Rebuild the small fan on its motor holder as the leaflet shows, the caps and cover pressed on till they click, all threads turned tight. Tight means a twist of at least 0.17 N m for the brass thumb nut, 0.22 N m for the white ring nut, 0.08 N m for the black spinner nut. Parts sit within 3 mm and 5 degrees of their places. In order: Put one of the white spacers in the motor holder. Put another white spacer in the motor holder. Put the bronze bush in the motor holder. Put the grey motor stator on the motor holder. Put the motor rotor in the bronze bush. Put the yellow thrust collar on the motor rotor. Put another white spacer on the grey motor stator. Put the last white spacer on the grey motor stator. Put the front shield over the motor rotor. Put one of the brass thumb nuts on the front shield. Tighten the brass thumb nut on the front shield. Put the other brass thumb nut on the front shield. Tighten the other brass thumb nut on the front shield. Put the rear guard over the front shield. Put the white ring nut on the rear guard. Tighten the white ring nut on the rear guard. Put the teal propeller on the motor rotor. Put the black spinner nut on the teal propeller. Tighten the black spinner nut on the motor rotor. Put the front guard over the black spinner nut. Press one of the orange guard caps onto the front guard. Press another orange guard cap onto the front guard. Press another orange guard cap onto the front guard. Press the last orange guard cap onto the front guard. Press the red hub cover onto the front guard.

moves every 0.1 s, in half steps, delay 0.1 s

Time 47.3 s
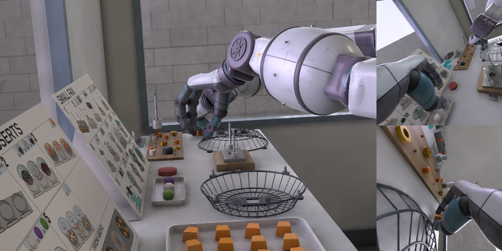C511 R501588669516569570406490532008t522534653i525569655m509555579e593523705 L503558540476594524566534433040t522472653i530412654m506412654e590528410

hold
Rt501508499i500493498
Rt500503499i500498499
Rt500499500i501500500
Ri501500500
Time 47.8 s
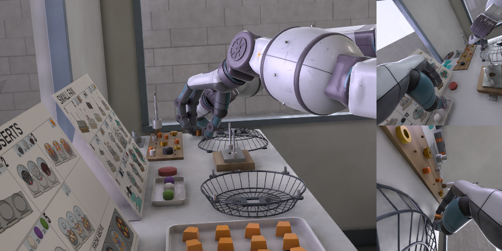C511 R501588669516569570406490532009t522533653i525570655m509555579e593523705 L503558540476594524566534433040t522472653i530412654m506412654e590528410

Rt500499500i500501500
Rt500499500
Rt500497500i499503500
Rt500494500i499508500m500499504
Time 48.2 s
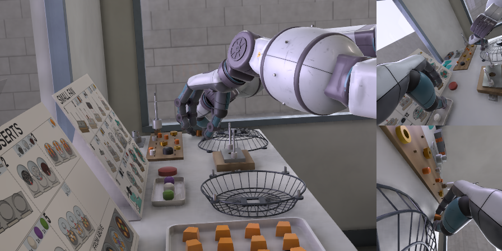C511 R501588669516569570406490532012t522531653i525571655m509555579e593523705 L503558540476594524566534433040t522472653i530412654m506412654e590528410

Rt500494500i498513500m500496505
Rt500497500m500499508
Rt500501500m500500505
Rt500503500m500500504
